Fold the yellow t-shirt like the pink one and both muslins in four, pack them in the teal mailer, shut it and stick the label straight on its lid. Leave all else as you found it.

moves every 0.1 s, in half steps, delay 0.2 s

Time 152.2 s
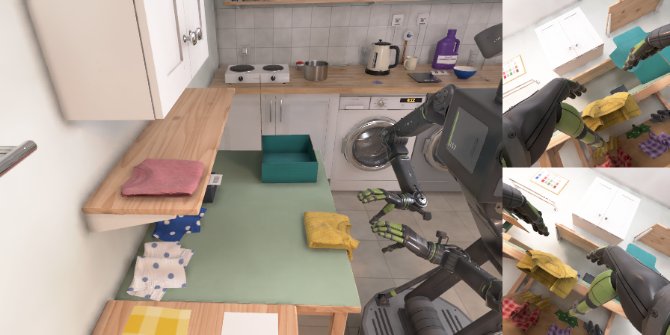C530 R604690498413541472459409495096t515488623i521606624m504607625r488607622l473602603e649652578 L602689463416540535540591491096t515510624i521397625m504397626r487396622l472397603e652661374

R480516487502500514500 L478514489501500512500
R480516487502500514500 L477514490502500514500
R478516489501500512500 L478514489500500515500
R478516489499500513500 L478512489500500515500
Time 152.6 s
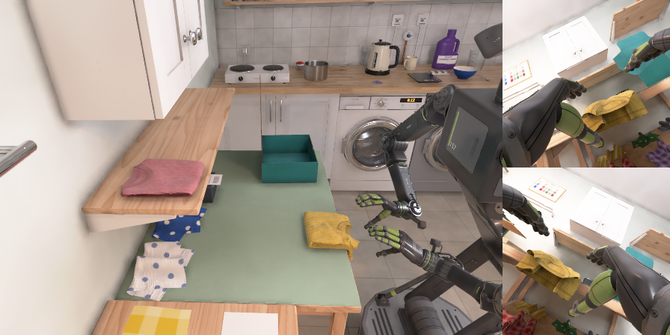C530 R600694495409531472469405495096t515488623i521606624m504607625r488607622l472602603e647656572 L597692461412531536531595493096t515510624i521397625m504397626r487396622l472397603e650662375

R480516489500500515500 L477512490501500512500
R480518489502500514500 L477514490501500512500
R482516488501500512500 L481514491499500513500
R488508493 L488506495500498508500
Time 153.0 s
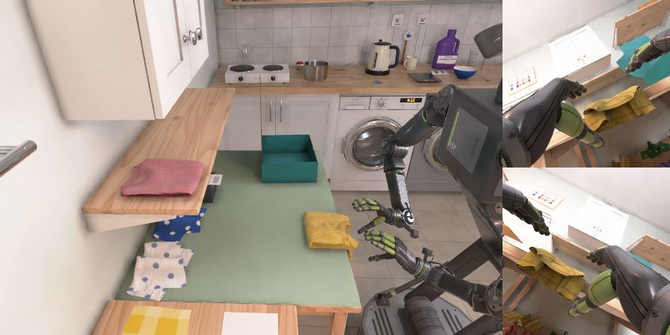C530 R596697493407522472479402495096t515488623i521606624m504607625r488607622l472602603e645660565 L592695458409522536521598494096t515510624i521397625m504397626r487396622l472397603e647663378

R498502499501500502500e492500492
L502498499500500500500
hold
hold
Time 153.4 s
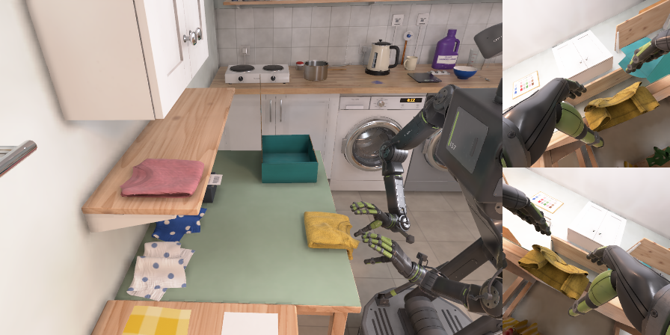C530 R594699492406517472483402495096t515488623i521606624m504607625r488607622l472603603e644662561 L590696457408517536516599494096t515510624i521397625m504397626r487396622l472397603e646664381

hold
R500500500 L501498502
L499500502
R500498500
L500498500
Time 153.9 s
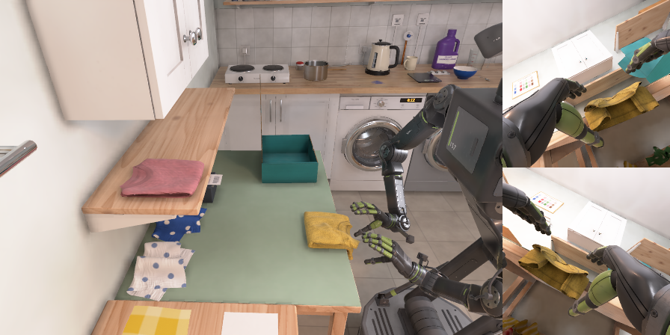C530 R593699492406518472483402495096t515488623i521606624m504607625r488607622l472603603e643662561 L590696457408517536516598494096t515510624i521397625m504397626r487396622l472397603e646664381

hold
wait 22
R496498501 L498498501
R492498500 L494498502
R489500499 L490498501
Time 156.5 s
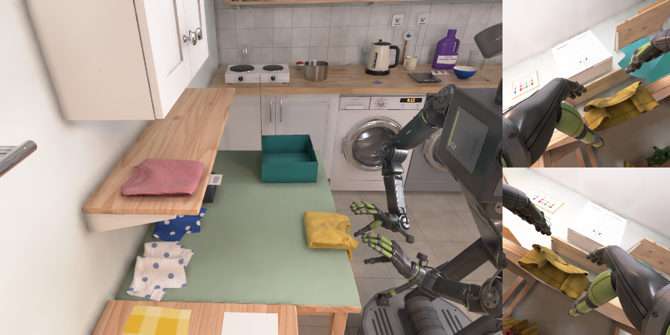C530 R593699492406518472483402495096t515488623i521606624m504607625r488607622l472603603e643662561 L590696458408517536516598494096t515510624i521397625m504397626r487396622l472397603e646664381

R489500499 L490498501
R489498499 L490498501
R489498499 L490498503
R489498499 L490498503
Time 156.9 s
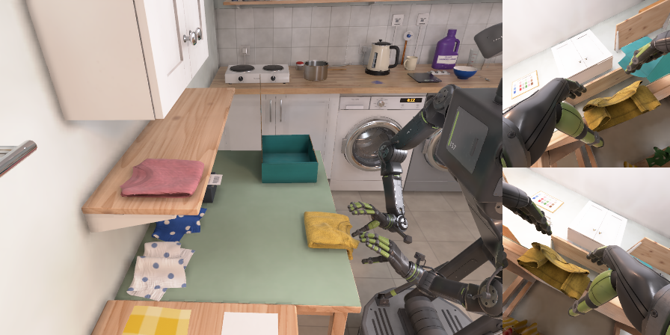C530 R591699492406518472483402495096t515488623i521606624m504607625r488607622l472603603e643662560 L588696458408517536516598494096t515510624i521397625m504397626r487396622l472397603e645664381

R489498499 L490498501
R489498499 L490498501
R489498499 L490498501
R490498501 L490498501
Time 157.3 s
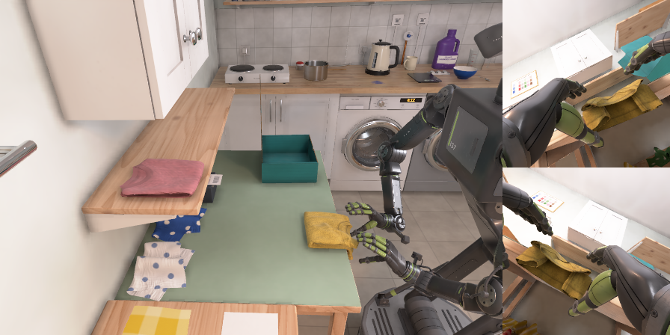C530 R589699491406518472483402495096t515488623i521606624m504607625r488607622l472603603e642662560 L585696458408517536516598494096t515510624i521397625m504397626r487396622l472397603e644664382

R490498501 L490498501
R489500499 L492498500
R489500499 L492498502
R489498499 L490498503
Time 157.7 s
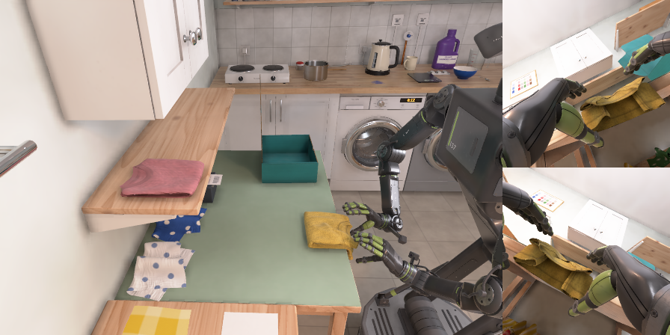C530 R586699491406518472483402495096t515488623i521606624m504607625r488607622l472603603e641661560 L583695458408517536516598494096t515510624i521397625m504397626r487396622l472397603e643664382

R491498498 L490498501
R491498498 L490498501
R489498499 L490496501
R489498499 L490496503
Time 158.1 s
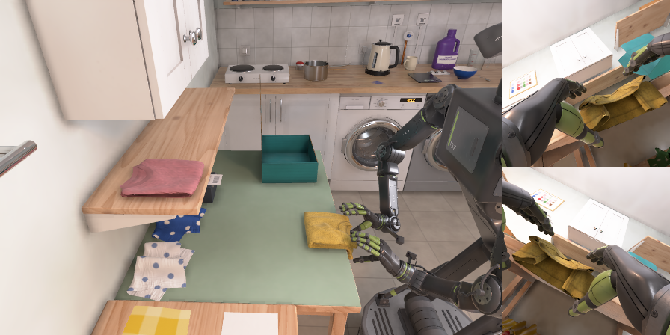C530 R584699491406518472483402495096t515488623i521606624m504607625r488607622l472603603e640661559 L581695459408518536516598494096t515510624i521397625m504397626r487396622l472397603e642664383

R489498499 L492498502
R489498499 L492498502
R492498500 L492498500
R492498500 L492498500
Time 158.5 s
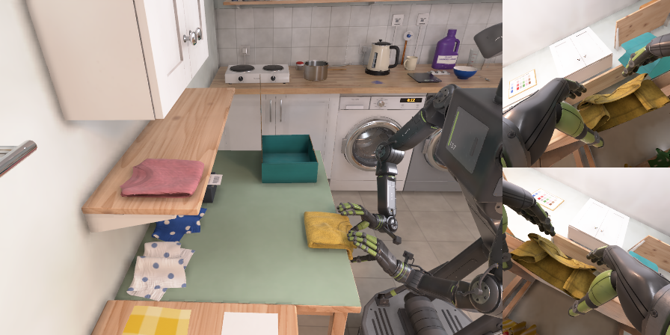C530 R581699491406517472483402495096t515488623i521606624m504607625r488607622l472603603e639661558 L578695459408517536516598494096t515510624i521397625m504397626r487396622l472397603e641664383

R489498499 L490498503
R489498499 L490498503
R489498499 L490498501
R489498499 L492496500
